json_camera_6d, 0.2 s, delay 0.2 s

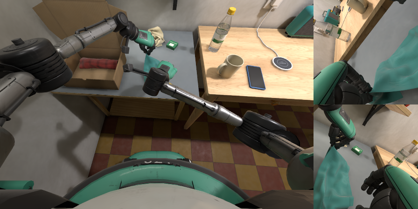R 22 -124 550, 0 20 98, 40 -90 19, 30, tips 15 24 124, 21 69 125, 4 69 125, -13 70 122, -28 72 110. L -48 -289 662, -1 13 99, -100 6 -1, 0, tips 13 -40 125, 21 -50 125, 4 -51 126, -13 -47 121, -28 -49 109. Base. Head 0 55. Camera 543, 0 -46 -89
{"right": {"position": [0.022, -0.124, 0.550], "rotation": [-0.914, -0.396, 0.084, 0.405, -0.895, 0.186], "gripper": 0.030, "thumb": [0.015, 0.024, 0.124], "index": [0.021, 0.069, 0.125], "middle": [0.004, 0.069, 0.125], "ring": [-0.013, 0.070, 0.122], "little": [-0.028, 0.072, 0.110]}, "left": {"position": [-0.048, -0.289, 0.662], "rotation": [0.061, 0.990, -0.129, -0.998, 0.060, -0.013], "gripper": 0.000, "thumb": [0.013, -0.040, 0.125], "index": [0.021, -0.050, 0.125], "middle": [0.004, -0.051, 0.126], "ring": [-0.013, -0.047, 0.121], "little": [-0.028, -0.049, 0.109]}, "base": [0.000, 0.000, 0.000], "head": [0.001, 0.959]}

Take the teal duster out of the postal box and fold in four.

{"right": {"position": [-0.023, -0.124, 0.571], "rotation": [-0.813, -0.569, 0.124, 0.582, -0.793, 0.179], "gripper": 0.030, "thumb": [0.015, 0.024, 0.124], "index": [0.021, 0.070, 0.125], "middle": [0.004, 0.069, 0.125], "ring": [-0.013, 0.070, 0.122], "little": [-0.028, 0.072, 0.110]}, "left": {"position": [-0.056, -0.291, 0.654], "rotation": [0.022, 0.989, -0.143, -1.000, 0.021, -0.010], "gripper": 0.000, "thumb": [0.018, -0.072, 0.110], "index": [0.019, -0.033, 0.118], "middle": [0.005, -0.041, 0.122], "ring": [-0.013, -0.047, 0.121], "little": [-0.028, -0.050, 0.109]}, "base": [0.000, 0.000, 0.000], "head": [0.001, 0.959]}
